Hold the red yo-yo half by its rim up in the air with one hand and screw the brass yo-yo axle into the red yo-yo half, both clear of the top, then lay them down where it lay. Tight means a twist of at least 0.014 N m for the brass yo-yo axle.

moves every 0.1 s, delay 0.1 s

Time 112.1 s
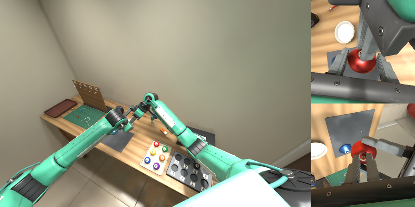C540 R462637368436573476488460409013e558633321 L460641368504585552567537435054e394615276

hold
hold
hold
R500499499516482506500
R500499499531464512500
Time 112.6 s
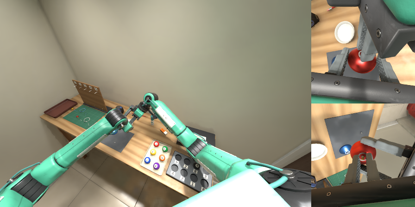C540 R461637368436573476488460409013e558632321 L460641368504585552567537435054e394615276

R501499500536458514500
R501499499537458514500e508493507
R500499499537458513500
R499499499537458513500
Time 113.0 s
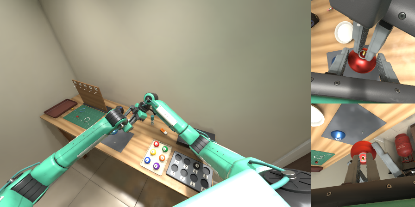C540 R461638368436573476552518417013e563629325 L460641368504585552567537435054e393615275

R500499499537457514500
R501499499537457514500
R501499499537458514500e504495505
R500499499537458514500
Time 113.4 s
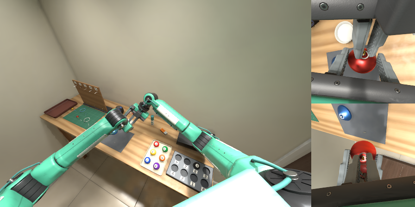C540 R461638368436573476577562484013e567626328 L460641368504585552567537435054e393615275

R500499498537457514500
R500498499537457514500
R500499499537457514500
R500499499538457514500
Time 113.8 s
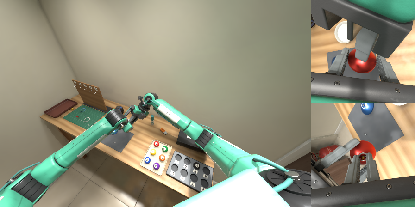C540 R461637368436573476553565555013e569623330 L460641368504585552567537435054e393615276

R500499499537458513500e502496503
R501499499534461512500
R500499498521475508500
R500499499508491503487
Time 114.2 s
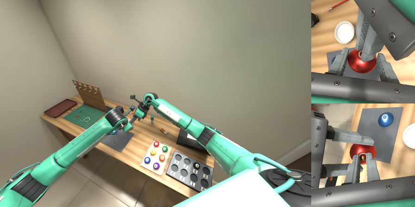C540 R461637368437573476488522597013e572621332 L460641368504585552567537435054e393615276

hold
hold
hold
R500499499497503499500
